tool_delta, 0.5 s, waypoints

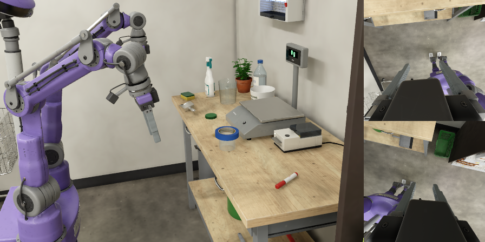R -111 431 1015, 17 98 10, 31 4 -95, 46. L -198 404 1595, 0 100 0, 20 0 -98, 80. Camera 799, -3 36 93, 100 7 0

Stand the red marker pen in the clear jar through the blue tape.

R659470610507525485500 L501500500
